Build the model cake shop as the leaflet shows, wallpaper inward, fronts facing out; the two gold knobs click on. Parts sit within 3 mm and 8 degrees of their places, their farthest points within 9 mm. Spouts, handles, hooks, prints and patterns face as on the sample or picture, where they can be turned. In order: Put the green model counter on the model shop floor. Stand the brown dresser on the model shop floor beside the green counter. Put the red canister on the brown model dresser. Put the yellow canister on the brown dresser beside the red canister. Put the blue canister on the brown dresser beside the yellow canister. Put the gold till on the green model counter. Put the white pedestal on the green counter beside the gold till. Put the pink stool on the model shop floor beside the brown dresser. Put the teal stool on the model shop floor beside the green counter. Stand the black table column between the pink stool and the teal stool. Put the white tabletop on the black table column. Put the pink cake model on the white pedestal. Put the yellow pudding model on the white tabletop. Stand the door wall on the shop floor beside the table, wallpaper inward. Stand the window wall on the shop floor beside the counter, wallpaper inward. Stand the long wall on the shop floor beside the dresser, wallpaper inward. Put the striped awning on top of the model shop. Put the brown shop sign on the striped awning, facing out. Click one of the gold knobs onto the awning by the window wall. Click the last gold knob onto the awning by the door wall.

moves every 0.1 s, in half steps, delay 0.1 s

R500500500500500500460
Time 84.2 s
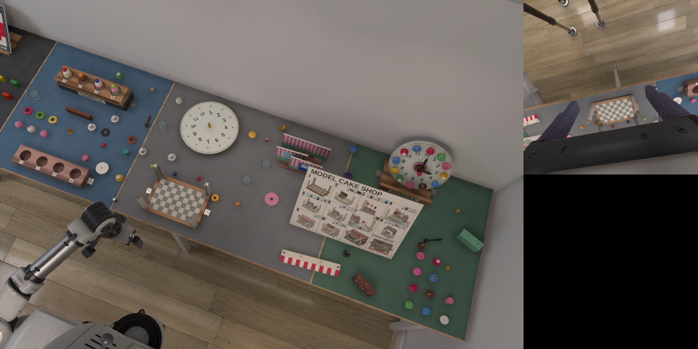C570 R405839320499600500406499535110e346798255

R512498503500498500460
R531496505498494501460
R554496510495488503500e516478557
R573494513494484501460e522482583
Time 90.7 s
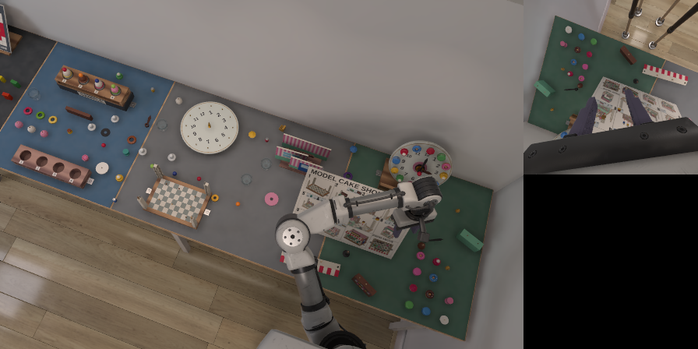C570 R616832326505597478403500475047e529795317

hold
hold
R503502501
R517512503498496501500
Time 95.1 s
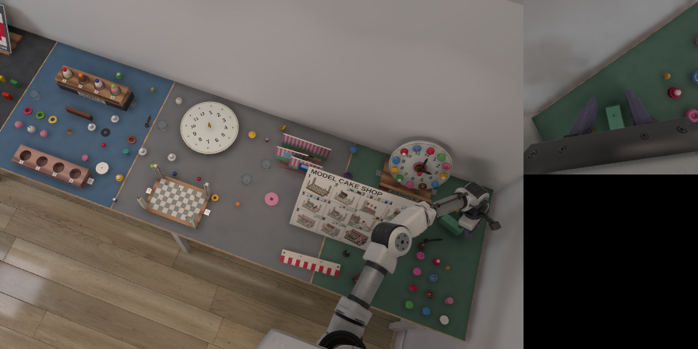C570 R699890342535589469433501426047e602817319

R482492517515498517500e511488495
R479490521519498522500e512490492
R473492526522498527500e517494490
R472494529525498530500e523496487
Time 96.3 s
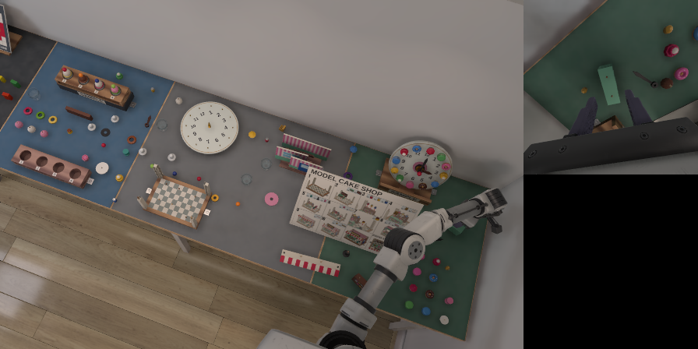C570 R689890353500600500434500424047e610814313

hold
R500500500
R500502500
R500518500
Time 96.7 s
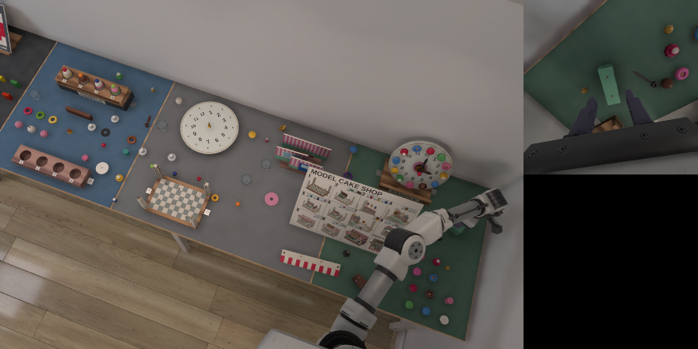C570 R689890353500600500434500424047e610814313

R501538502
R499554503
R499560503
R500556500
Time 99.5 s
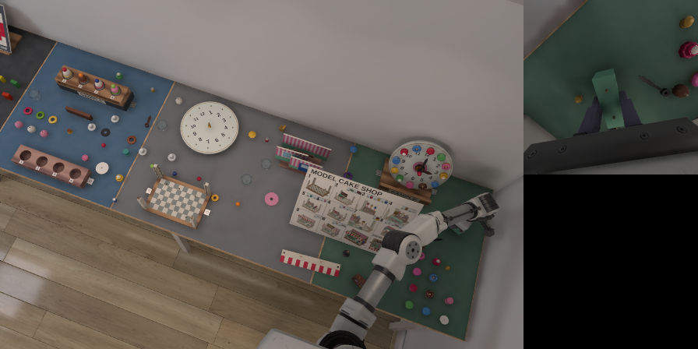C570 R689900354500600500435500424029e610821314

R489392501500504500500
R484388499500508500500e479434497
R479390499500508500500
R475390499501510502500
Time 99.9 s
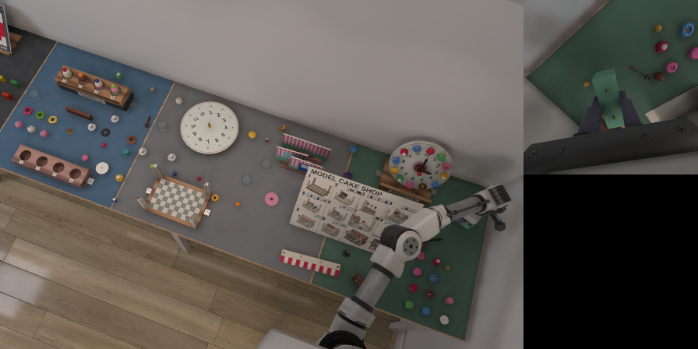C570 R686878354500600500432501427029e606809315

R469394499498514501500
R459398502498518501500e458466509
R453400503500520500500e452474516
R444406502501524502500e443476516
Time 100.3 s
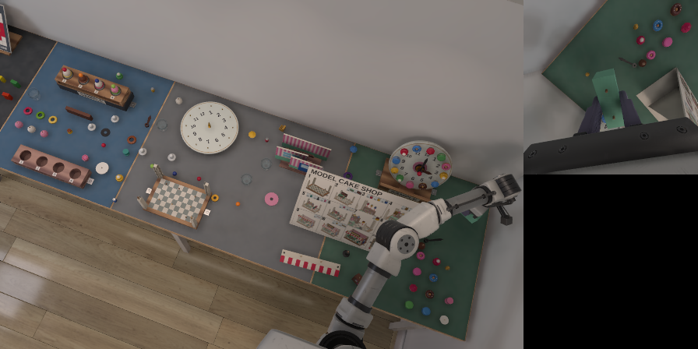C570 R680856354500600500425500434029e599798315

R435410502501528502500
R426420502498532501500e433474512
R419426503498534501500e426480513
R413438503498536501500
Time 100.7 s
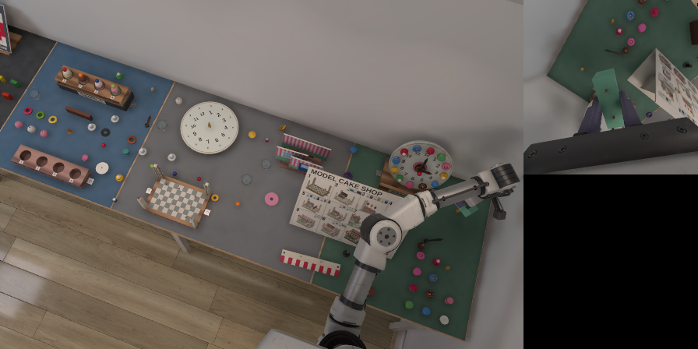C570 R667836354500600501413501450029e585792318

R410448503498538501500
R409460503498538501500
R409468503498538501500e418484499
R409478503500538500500e419484496
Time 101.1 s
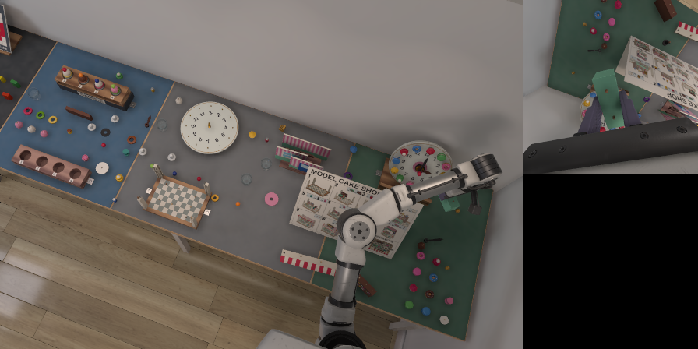C570 R648825355500600501403501475029e568788320

R410482503500538500500
R410488503499538503500
R409494503499540503500
R409498503498540501500e420508489
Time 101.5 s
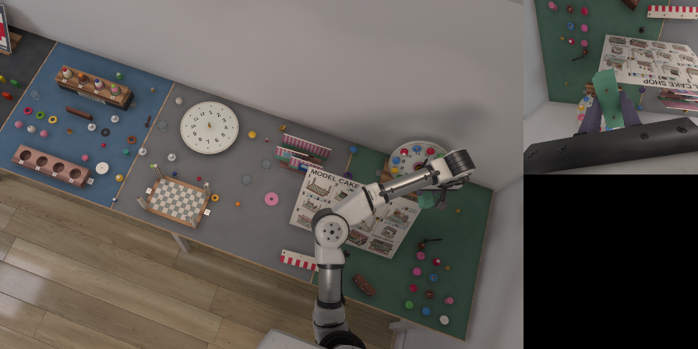C570 R629821355500600501400500503029e551787319

R409502503498538501500e421510487
R409506503500538500500e422516486
R411508504500538500500e424522485
R411510504498538501500e428524483
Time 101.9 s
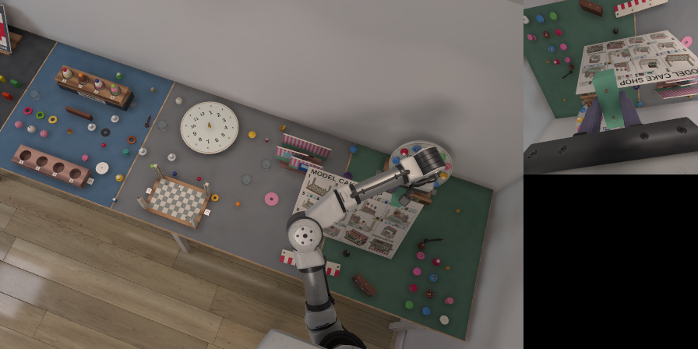C570 R610821356500600501405500531029e534789316

R409512503498538501500e431514475
R408516502500540500500e428514470
R409518503500540500500e431522471
R410520503500538500500e436530473
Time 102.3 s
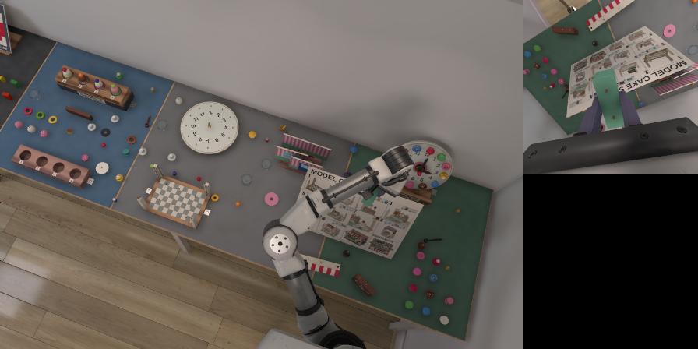C570 R591824356501600501417500556029e518793311

R409524503499538503500e438536472
R409526503501538502500e440520462
R409526503500538500500e443506454
R409526503500538500500e445510453
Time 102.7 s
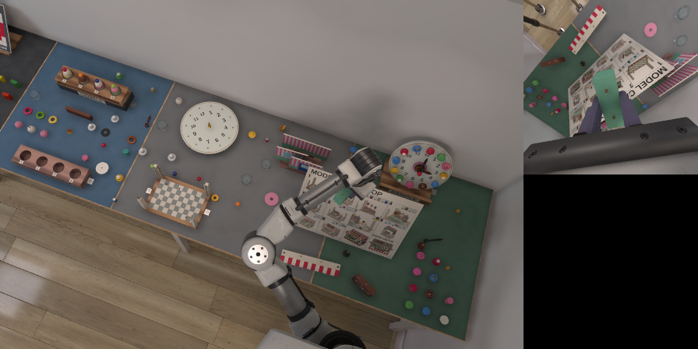C570 R572829357500600501436500577029e505799305

R409528503500540500500e450504451
R409532503498540501500e453508452
R409532503498538501500e456522459
R409532503500538500500e460518457
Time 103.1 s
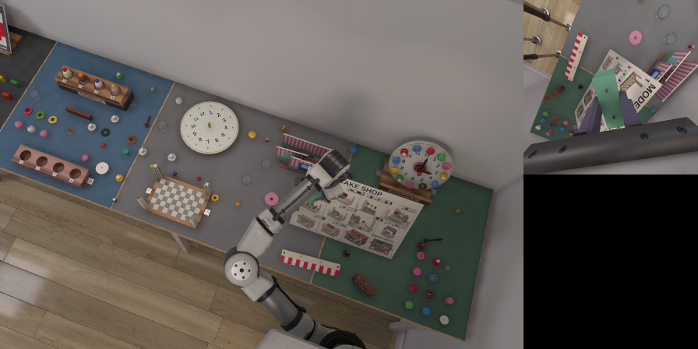C570 R553835358500600500460500592029e494801295

R409534503501540502500e464506453
R408534502501540502500e466514456
R410536501500538500500e467530463
R409540503500538500500e471524463
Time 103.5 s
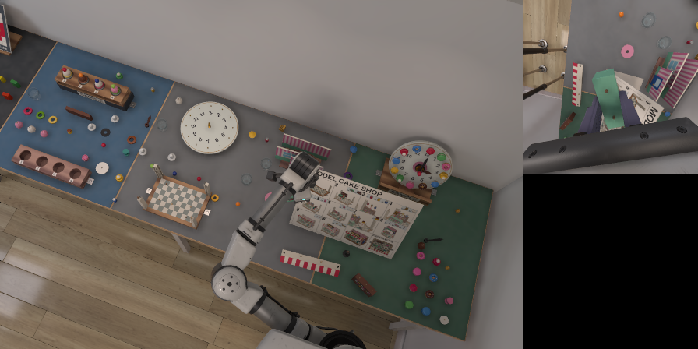C570 R534842358500600500488500599029e486804286

R409540503500540500500e474522464
R408540502500540500500e477526469
R408540502500538500500e478532473
R410542503500538500500e482532475
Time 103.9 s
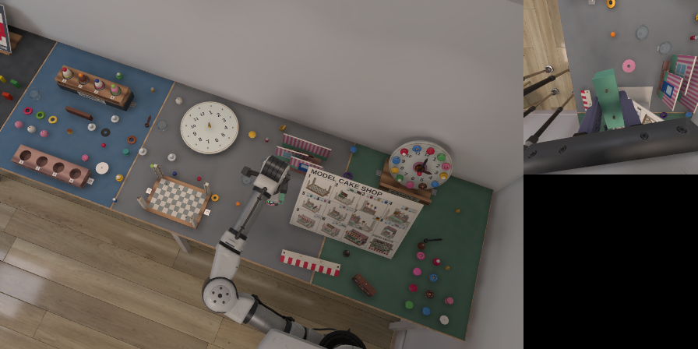C570 R515850359500600500516500599029e480810278

R410544503501540502500e484528476
R409544503501540502500e487530482
R410544503500538500500e489526481
R419540501500534500500
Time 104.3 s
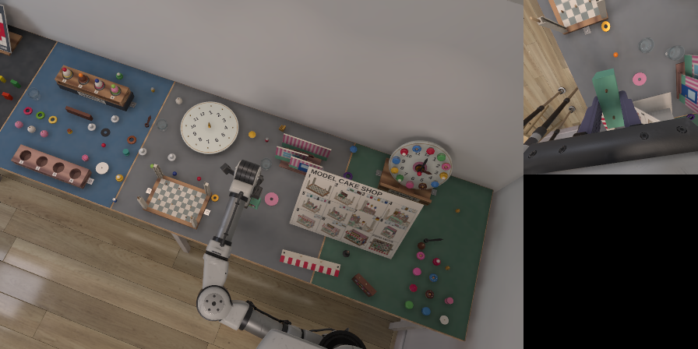C570 R496859359500600500543500590029e477817274

R429534500501530502500
R447526501501524502500
R463520502500518500500
R480510500
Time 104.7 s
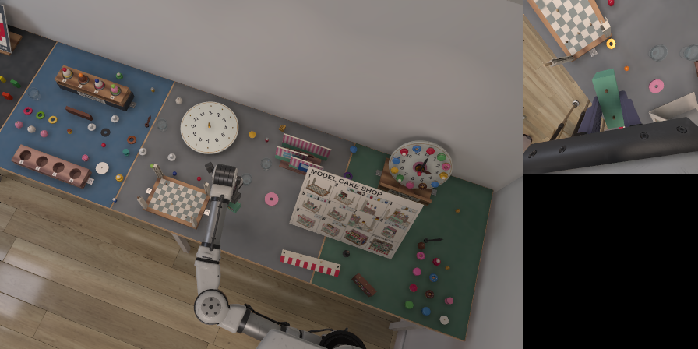C570 R481867359500600500561500579029e476821272

R494502501
hold
hold
B500502500
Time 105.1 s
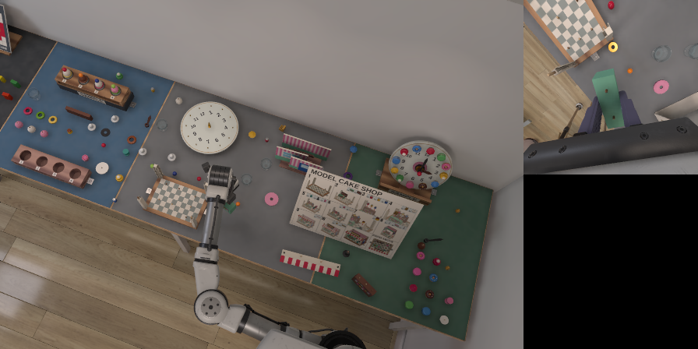C570 R478868360500600500564500577029e476822272

B500508500
B500516500
B499524500
B499531500
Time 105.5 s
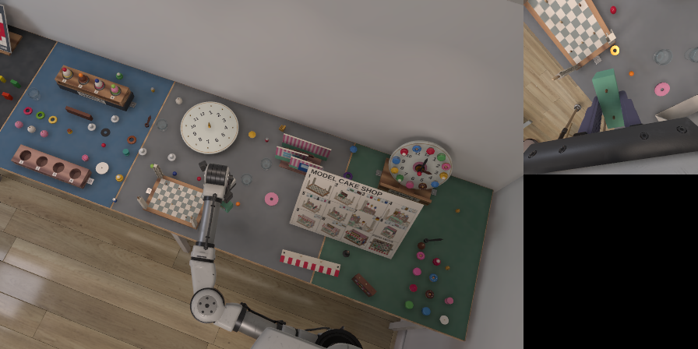C570 R475868361500600500564501577029e473822273

B499536500
B500538500
B500539500
B499538500
